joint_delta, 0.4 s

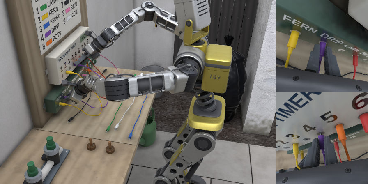R joints 110 13 -111 84 -111 44 -84, 604 45 209, 68 33 -65, 4 -90 -42, 11. L joints 101 47 -120 98 -131 28 -86, 601 185 93, 71 -28 -64, 3 -90 43, 11. Torso joints 412. Base. Camera -67 1314 909, 23 -82 -53, -96 -27 0

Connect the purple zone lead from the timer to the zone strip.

R487488501454512486469489 L489494509484483498509489 B500500500
